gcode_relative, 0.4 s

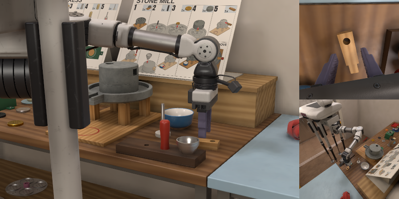R 651 -286 49, 0 0 -100, -100 2 0, 46. Camera -526 -517 435, 92 30 -24, 31 -95 -1

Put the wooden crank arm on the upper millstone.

G91 G1 X-0.1 Y-0.1 Z-23.6
